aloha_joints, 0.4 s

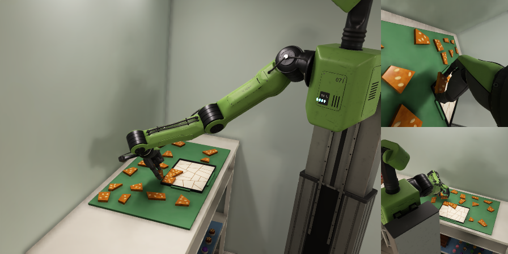R joints 28 37 43 -113 91, 327 -537 916, -38 31 -87, -66 -75 2, 34, tips 15 12 125, 15 79 125, 6 43 68, -10 41 60. Torso joints 856. Base. Camera 1195 436 1618, -68 -64 -36, -70 71 7
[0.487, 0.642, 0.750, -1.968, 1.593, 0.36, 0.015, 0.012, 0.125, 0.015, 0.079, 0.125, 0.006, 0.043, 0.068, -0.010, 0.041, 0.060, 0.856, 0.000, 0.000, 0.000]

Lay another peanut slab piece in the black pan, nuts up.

[0.259, 0.694, 1.048, -1.964, 1.545, 0.20, 0.015, 0.017, 0.125, 0.016, 0.075, 0.125, 0.006, 0.043, 0.068, -0.010, 0.041, 0.061, 0.856, 0.000, 0.000, 0.000]
